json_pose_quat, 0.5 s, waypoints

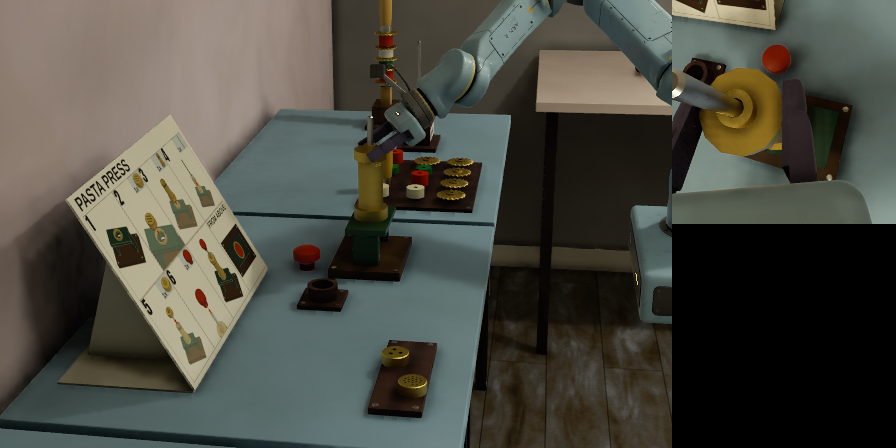R 629 -3 201, 78 32 -53, 38 -92 0, 55. Camera 332 1792 727, 18 -92 -34, -98 -19 -2
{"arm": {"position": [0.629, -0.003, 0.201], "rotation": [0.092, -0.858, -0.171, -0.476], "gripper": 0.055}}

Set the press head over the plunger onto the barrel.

{"arm": {"position": [0.624, -0.004, 0.199], "rotation": [0.043, -0.872, -0.075, -0.482], "gripper": 0.045}}
